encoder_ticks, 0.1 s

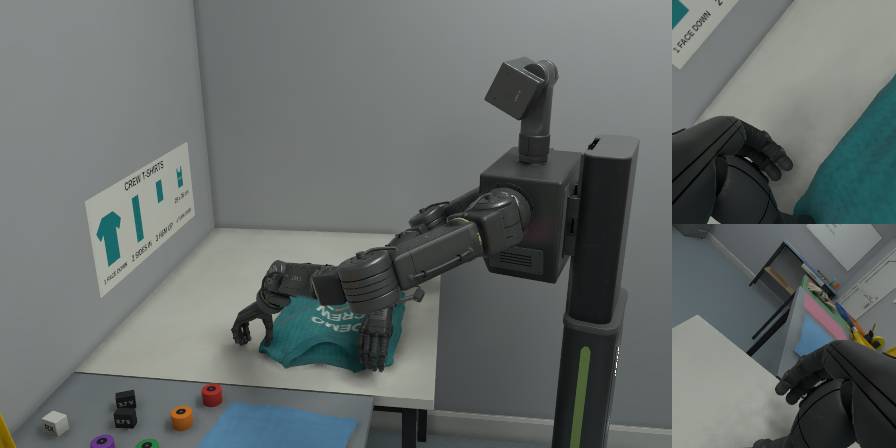R joints 59 -16 -91 80 69 -42 -13, 265 326 29, -6 22 -97, -25 94 23, 40, tips 13 13 105, 17 65 105, 4 65 105, -10 66 103, -23 68 92. L joints 76 67 -95 97 54 -44 48, 562 357 23, 0 0 -100, -100 -3 0, 40, tips 13 -13 105, 18 -66 105, 3 -66 105, -10 -66 102, -23 -67 92. Torso joints 653. Base. Camera -241 1410 775, 46 -82 -34, -88 -48 -3
2717,1862,1008,2956,2836,1567,1895,40,13,13,105,17,65,105,4,65,105,-10,66,103,-23,68,92,2909,2811,962,3146,2659,1553,2597,40,13,-13,105,18,-66,105,3,-66,105,-10,-66,102,-23,-67,92,653,0,0,2048

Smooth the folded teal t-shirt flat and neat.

2718,1861,1014,2965,2831,1568,1904,40,13,12,105,17,65,106,4,66,105,-10,66,103,-23,67,92,2919,2802,967,3122,2684,1552,2570,40,13,-13,105,18,-66,105,3,-65,105,-11,-66,102,-23,-67,91,653,0,0,2048
